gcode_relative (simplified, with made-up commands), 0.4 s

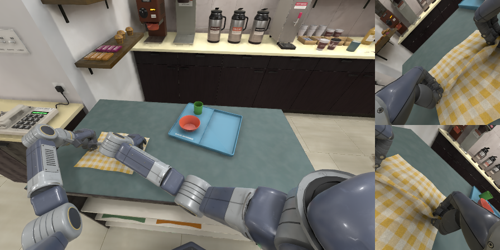R 587 75 14, 2 -1 -100, 93 -37 2, 0, tips 16 33 123, 21 46 124, 4 43 124, -12 47 122, -27 87 110. L 670 256 22, 2 -1 -100, -83 55 -2, 0, tips 13 -39 122, 21 -45 124, 3 -46 125, -12 -47 122, -28 -49 110. Base. Head -19 45. Camera 111 -25 612, 67 -23 -71, -33 -95 0

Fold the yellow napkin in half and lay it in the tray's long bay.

T1 M100 (thumb) -0.5 1.1 0.1
T1 M100 (little) 0.5 -2.1 -0.4
T2 G91 G1 X1.8 Y-0.4 Z0.4 A0.0 B0.0 C0.0 S2.4
T2 M100 (thumb) -5.1 40.1 19.9
T2 M100 (index) 4.3 -38.3 13.4
T2 M100 (middle) -1.8 -25.2 5.8
T2 M100 (ring) -1.0 -23.6 2.0
T2 M100 (little) -2.1 -19.9 1.0
